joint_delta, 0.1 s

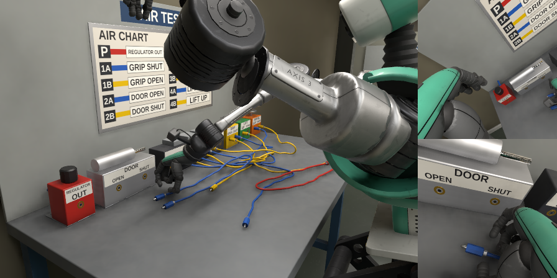R joints 109 3 -116 80 -122 55 -62, 600 121 23, 9 34 -93, 96 -27 0, 24, tips 16 20 107, 17 74 108, 6 43 75, -10 41 66, -21 39 60. L joints 133 46 -61 85 84 -115 37, 470 239 487, 0 0 -100, -100 0 0, 96, tips 15 12 123, 21 -106 124, 4 -106 125, -13 -107 122, -28 -104 102. Torso joints 197. Base. Camera 39 724 404, 54 -80 -27, -83 -56 0

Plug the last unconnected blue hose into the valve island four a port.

R482481496471493491502494t500503500i500494500m500500500r500500500l500500501 B500500500
